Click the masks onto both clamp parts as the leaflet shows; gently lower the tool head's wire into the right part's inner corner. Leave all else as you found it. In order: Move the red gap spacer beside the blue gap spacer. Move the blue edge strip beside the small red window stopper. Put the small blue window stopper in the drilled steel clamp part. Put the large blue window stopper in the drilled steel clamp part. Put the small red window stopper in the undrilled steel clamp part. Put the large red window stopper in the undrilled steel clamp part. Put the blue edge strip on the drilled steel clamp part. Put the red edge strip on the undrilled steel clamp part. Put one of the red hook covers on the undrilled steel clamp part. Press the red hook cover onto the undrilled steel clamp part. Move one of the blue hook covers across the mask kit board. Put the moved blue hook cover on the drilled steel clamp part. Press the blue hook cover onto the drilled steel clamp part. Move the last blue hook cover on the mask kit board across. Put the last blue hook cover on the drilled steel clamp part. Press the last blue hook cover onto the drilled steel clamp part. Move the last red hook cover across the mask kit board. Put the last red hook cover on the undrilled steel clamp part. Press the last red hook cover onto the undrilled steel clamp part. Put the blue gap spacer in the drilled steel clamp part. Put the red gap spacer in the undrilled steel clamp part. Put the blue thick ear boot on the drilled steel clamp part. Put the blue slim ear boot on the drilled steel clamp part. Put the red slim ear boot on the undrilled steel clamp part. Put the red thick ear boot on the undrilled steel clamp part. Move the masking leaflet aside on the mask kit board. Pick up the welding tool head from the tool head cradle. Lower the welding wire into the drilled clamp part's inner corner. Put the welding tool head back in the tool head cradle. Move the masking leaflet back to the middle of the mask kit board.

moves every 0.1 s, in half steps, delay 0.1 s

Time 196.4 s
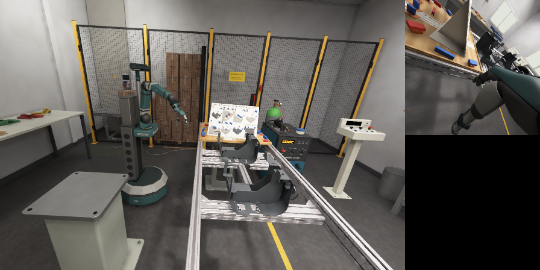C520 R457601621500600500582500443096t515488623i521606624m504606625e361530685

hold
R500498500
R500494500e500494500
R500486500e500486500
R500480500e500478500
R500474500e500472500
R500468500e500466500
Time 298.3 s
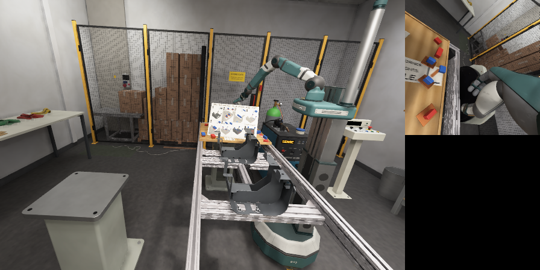C520 R586577686514597518420500560033t515523624i521571626m504571625e640464610

B511501518
R502500501 B506501511
R504500501
hold
hold
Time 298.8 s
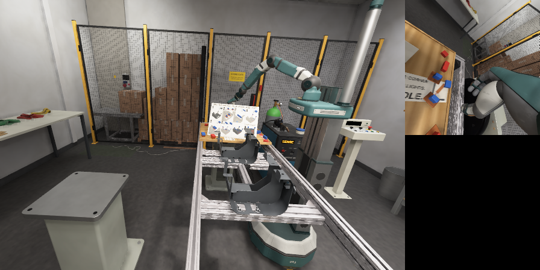C520 R577578682513597519418500557033t515523624i521571626m504571625e635464609

hold
hold
hold
hold
B500500500 E499500
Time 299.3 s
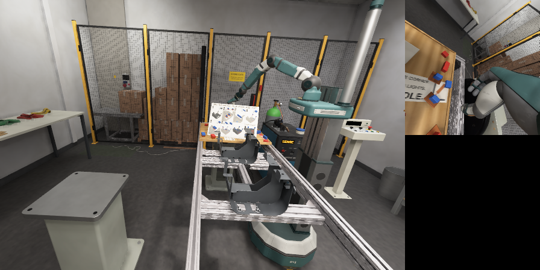C520 R576578681513597519418500557033t515523624i521571626m504571625e635464608

E489500
E468499
E438499
E406498
E378497
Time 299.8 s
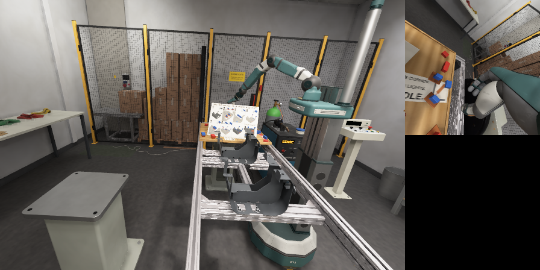C520 R576578681513597519418500557033t515523624i521571626m504571625e635464608

E357497
E344497
E340497
E345497
E359497
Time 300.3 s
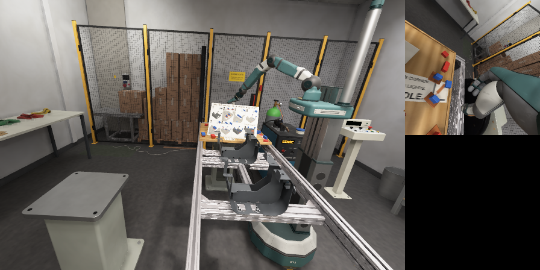C520 R576578681513597519418500557033t515523624i521571626m504571625e635464608

E382497
E411498
E445499
hold
hold
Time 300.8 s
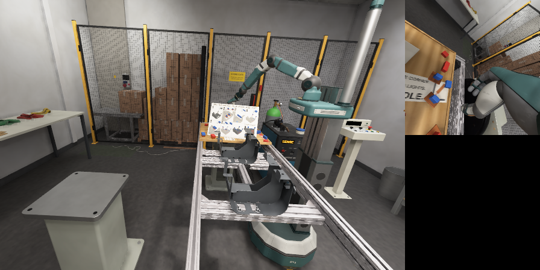C520 R576578681513597519418500557033t515523624i521571626m504571625e635464608

hold
hold
hold
hold
R497522497
R493546493
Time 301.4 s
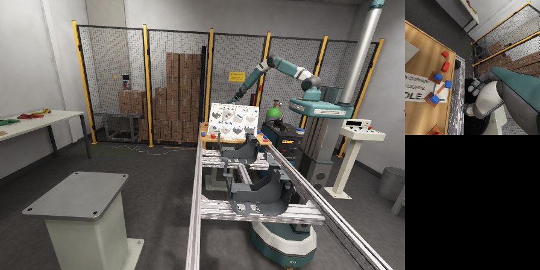C520 R576578681513597519418500557033t515523624i521571626m504571625e635464608

R489570489500498500500
R489584486500498500500
R489582486500498500500
R490570487500498500500
R491550492
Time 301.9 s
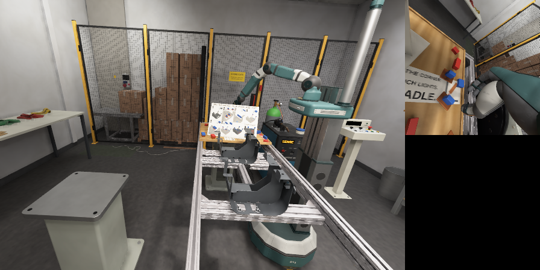C520 R573599678513597518416501555033t515523624i521571626m504571625e629480612

R494534494
R499516496
hold
hold
R499516501497506503500
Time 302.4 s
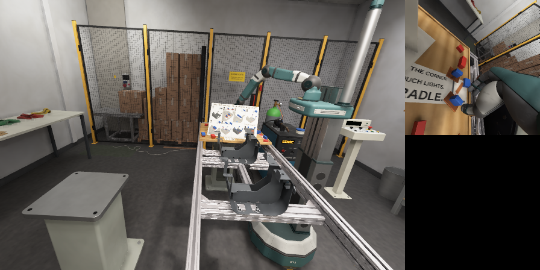C520 R573604677512597518416500555033t515523624i521571626m504571625e629483612

R499532501494510506500
R500542503496508504500
R501540501
R500532500
R500522500
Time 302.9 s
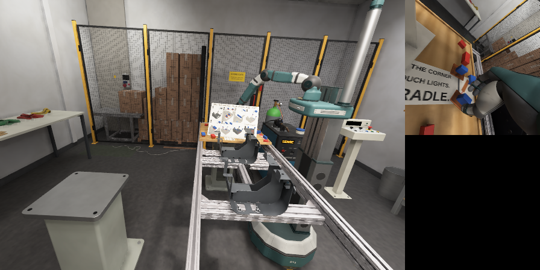C520 R572613678511598515419500559033t515523624i521571626m504571625e628492613

hold
R500502500
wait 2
Rt500506500i500493500m500495500
hold
Ri500493500m500494500
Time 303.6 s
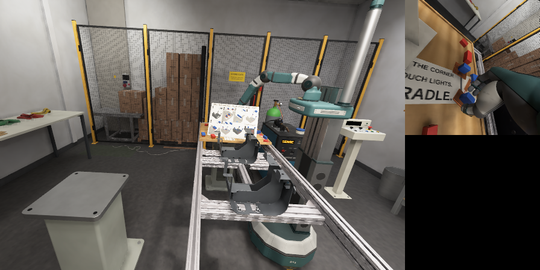C520 R572614678511598515419500559031t515524624i521570626m504570626e628493613

Rt500504500i500493500m500494500
Rt500504500i500493500m500494500
Ri500493499m500494499
Rt500504500i500493499m500494500
Rt500504500i500498499m500495500
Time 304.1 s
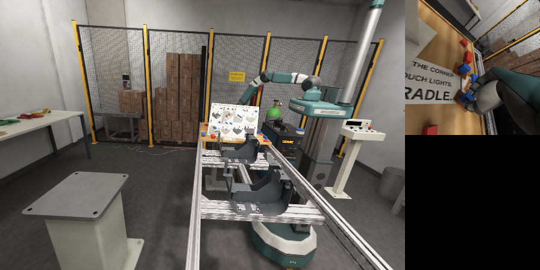C520 R572614678511598515419499559013t515531624i521558626m504560625e628493613

Rt500501500m501500500
Rt501508498i499495498m501499499
Rt502515495i499490496m501496497
Rt502520493i499486495m500494497
R500484500499502501500m500494497
R500458500t502519493i499486495m500493497
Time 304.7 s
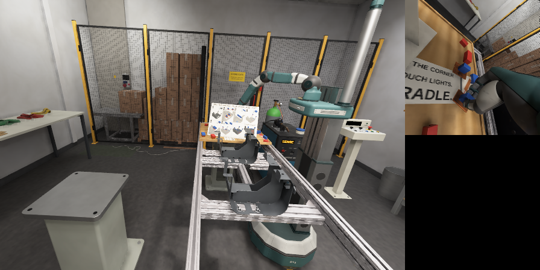C520 R572614678511598515419500559009t515533624i521556625m504558625e628492613

R508438497490512501500
R524432493477528506500
R535438493470540507500
R538450493468546507500
R538460493466548506500
